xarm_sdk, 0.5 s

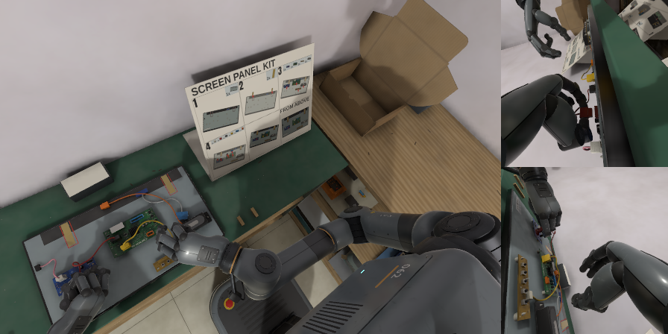R 409 189 111, 76 13 -63, 34 75 57, 42, tips 16 18 124, 26 76 124, 6 76 125, -13 41 66. L 455 402 49, 94 -4 -33, -7 94 -32, 5, tips 16 -31 107, 25 -58 109, 6 -45 63, -14 -43 56. Base. Camera 280 196 733, 27 -38 -89, -54 -82 18
right.set_servo_cartesian([408.9, 188.8, 111.2, 138.1, 31.7, 130.0])
right.set_gripper_position(371)
right.move_thumb(16.4, 17.7, 123.9)
right.move_index(26.2, 76.3, 124.5)
right.move_middle(5.6, 76.0, 124.9)
right.move_ring(-13.2, 40.7, 66.3)
left.set_servo_cartesian([454.7, 401.5, 49.0, -135.4, 62.7, -134.6])
left.set_gripper_position(41)
left.move_thumb(16.0, -30.7, 107.3)
left.move_index(25.0, -58.4, 108.9)
left.move_middle(5.6, -45.2, 63.5)
left.move_ring(-13.6, -43.2, 56.4)
base.move(0.0, 0.0, 0.0)

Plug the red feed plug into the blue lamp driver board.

right.set_servo_cartesian([408.7, 188.7, 111.1, 138.1, 31.8, 130.0])
right.set_gripper_position(366)
right.move_index(26.1, 75.7, 125.3)
right.move_middle(5.6, 75.5, 124.8)
right.move_ring(-13.4, 40.8, 65.8)
left.set_servo_cartesian([458.4, 401.1, 45.3, -134.0, 62.9, -134.3])
left.set_gripper_position(0)
left.move_thumb(18.0, -39.7, 103.3)
left.move_index(24.0, -49.4, 103.9)
left.move_middle(5.6, -45.2, 63.4)
left.move_ring(-13.5, -42.8, 56.3)
